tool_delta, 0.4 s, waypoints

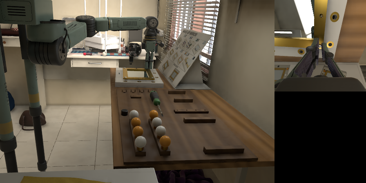R 80 311 1351, 0 100 0, -13 0 99, 6. Base. Camera 366, 2 33 94, 100 -5 0

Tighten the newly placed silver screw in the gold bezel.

R498499501500500613494 B500500500
